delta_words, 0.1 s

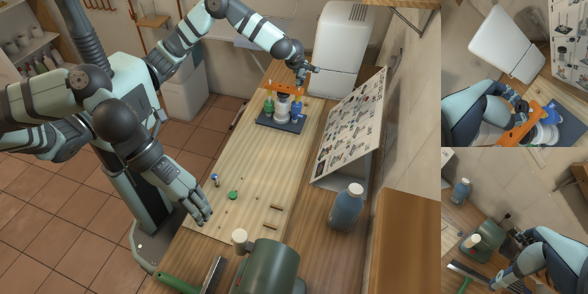R -108 465 279, 0 100 0, 82 0 -57, 81, tips 13 -10 103, 18 89 104, 3 90 105, -11 90 102. L 239 651 885, 0 100 0, -47 0 -88, 21, tips 13 -20 104, 20 -54 105, 6 -52 105, -9 -36 47. Base. Camera 883, -7 75 66, 100 9 0

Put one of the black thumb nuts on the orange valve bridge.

R right 0 tipaway 0 L right 1 down 4 tipaway 0 close 16t502478494i498512496m499510496r500500501 B500500500
